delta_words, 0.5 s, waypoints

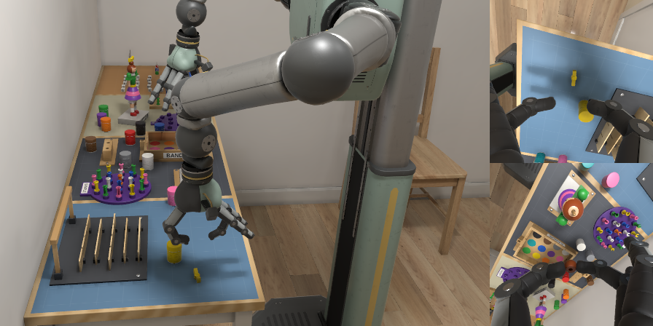R -150 485 1362, -12 99 4, -63 -4 -77, 12, tips 0 -16 128, 23 78 145, 0 13 131, -23 86 142. L -63 627 896, 3 100 1, -95 3 -31, 39, tips 0 29 129, 23 -103 129, 0 -28 130, -23 -102 129. Base. Camera 723, 2 44 90, 100 -5 0

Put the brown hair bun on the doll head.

R right 40 down 6 near 47 ccw 9 tipright 1 close 12t500504498i500508496m500496498r500508495 L right 0 close 1t500500500i500500500m500500500r500500500 B500500500
